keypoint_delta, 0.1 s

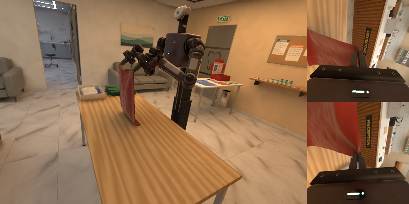R -252 183 1247, -65 64 -41, -54 -77 -34, 4. L -119 182 1030, -65 64 -41, -54 -77 -33, 4. Base. Camera 1423, 4 36 93, 99 -11 0

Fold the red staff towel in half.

R482520489500499499505506502 L482521489504504503499497500 B500500500
